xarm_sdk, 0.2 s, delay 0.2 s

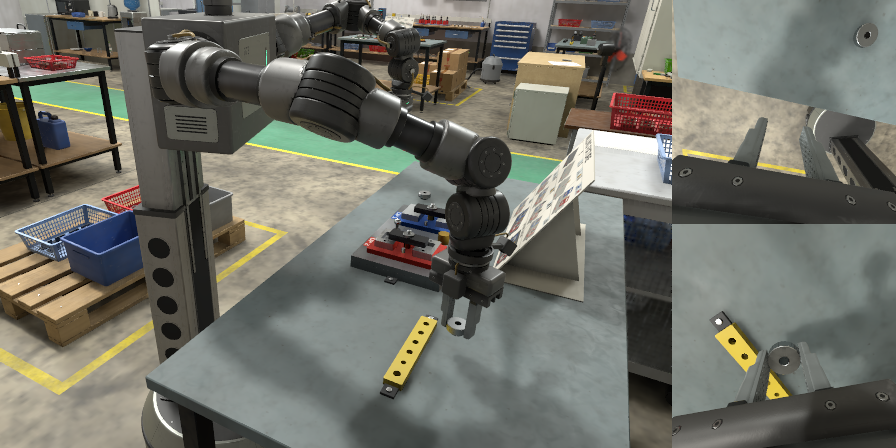R 620 -430 913, 0 0 -100, 80 -60 1, 35. L 459 431 1001, 0 0 -100, -31 -95 0, 40. Base. Camera 513 -1127 1422, -14 89 -44, 98 17 3
right.set_servo_cartesian([620.1, -430.2, 913.2, 179.6, 0.1, 53.4])
right.set_gripper_position(267)
left.set_servo_cartesian([459.5, 430.9, 1000.9, 180.0, 0.0, -18.1])
left.set_gripper_position(313)
base.move(0.0, 0.0, 0.0)

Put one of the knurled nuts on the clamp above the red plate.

right.set_servo_cartesian([590.0, -335.2, 935.8, 180.0, 0.1, 68.4])
right.set_gripper_position(3)
left.set_servo_cartesian([459.4, 431.3, 1000.7, 180.0, -0.1, -18.1])
